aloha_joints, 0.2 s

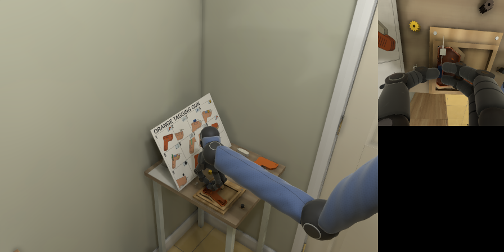R joints 14 14 22 78 37 -100 136, 668 -647 32, -2 -1 -100, -95 30 2, 3, tips 0 -15 159, 15 11 160, -15 11 161. Torso joints 931. Base. Camera 372 378 1056, 30 -78 -56, -94 -35 -1
[0.253, 0.241, 0.385, 1.366, 0.640, -1.740, 2.380, 0.02, 0.000, -0.015, 0.159, 0.015, 0.011, 0.160, -0.015, 0.011, 0.161, 0.931, 0.000, 0.000, 0.000]

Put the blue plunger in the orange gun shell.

[0.242, 0.224, 0.399, 1.387, 0.643, -1.706, 2.370, 0.00, 0.000, -0.012, 0.158, 0.015, 0.009, 0.159, -0.015, 0.009, 0.160, 0.931, 0.000, 0.000, 0.000]
